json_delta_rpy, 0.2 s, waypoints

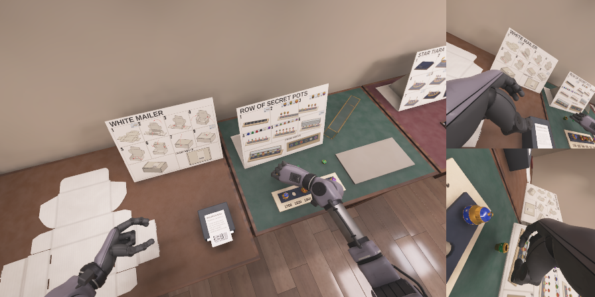R 491 -370 64, 70 -19 -68, 34 93 10, 13, tips 16 26 109, 23 65 110, 5 43 74, -11 40 66, -27 38 59. L 369 170 237, 8 -90 -43, -95 -20 23, 48, tips 15 -16 124, 23 -78 126, 5 -78 125, -11 -40 66, -27 -37 59. Base. Head -17 60. Camera 223 -20 877, 47 -15 -87, -30 -96 0

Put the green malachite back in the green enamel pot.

{"right": {"position": {"x": 4.5, "y": -29.8, "z": -9.5}, "rotation": {"roll": 9.0, "pitch": 11.7, "yaw": -7.1}, "grip": 0.12, "thumb": {"thumb_x": 0.0, "thumb_y": 1.0, "thumb_z": -1.0}, "index": {"index_x": 0.0, "index_y": -3.0, "index_z": -2.0}, "middle": {"middle_x": 0.0, "middle_y": 0.2, "middle_z": -0.5}, "ring": {"ring_x": -0.1, "ring_y": 0.0, "ring_z": 0.1}, "little": {"little_x": -0.4, "little_y": 0.5, "little_z": -0.7}}, "left": {"position": {"x": 0.0, "y": 0.4, "z": 0.0}, "thumb": {"thumb_x": 0.1, "thumb_y": 0.2, "thumb_z": 0.0}, "index": {"index_x": 0.2, "index_y": -0.1, "index_z": 0.0}, "middle": {"middle_x": 0.0, "middle_y": -0.1, "middle_z": 0.0}, "ring": {"ring_x": 0.0, "ring_y": 0.0, "ring_z": 0.1}, "little": {"little_x": 0.0, "little_y": 0.3, "little_z": -0.1}}}
